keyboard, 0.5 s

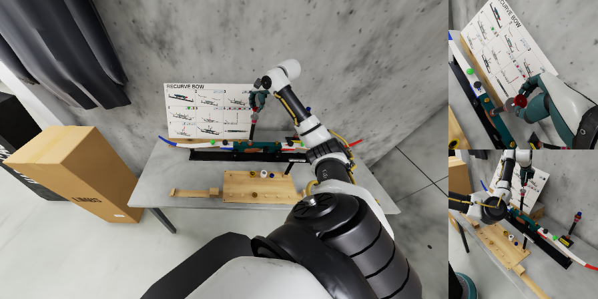R 153 392 638, -1 100 2, -45 -2 89, 28, tips 16 27 124, 24 69 125, 6 70 124, -10 43 56, -22 42 50. Base. Head -34 47. Camera 756, 0 73 68, 100 0 0

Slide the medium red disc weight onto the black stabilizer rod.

> a1 f15 s2 i2 j1 x15
